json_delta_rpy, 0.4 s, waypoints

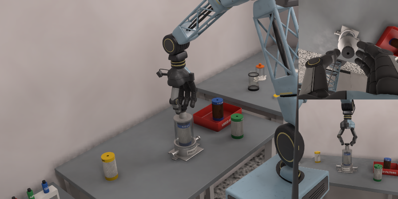R 646 -35 233, -1 0 -100, 35 -94 0, 47, tips 0 -37 176, 30 33 178, 0 34 178, -30 34 178. Camera -479 936 966, 74 -53 -42, -62 -78 -11

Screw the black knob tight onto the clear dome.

{"arm": {"position": {"x": 0.2, "y": 1.0, "z": 0.3}, "rotation": {"roll": 0.8, "pitch": -0.3, "yaw": 42.7}, "thumb": {"thumb_x": 0.0, "thumb_y": 0.1, "thumb_z": 0.2}, "index": {"index_x": 0.0, "index_y": 0.4, "index_z": 0.1}, "middle": {"middle_x": 0.0, "middle_y": 0.0, "middle_z": 0.2}, "ring": {"ring_x": 0.0, "ring_y": 0.1, "ring_z": 0.1}}}
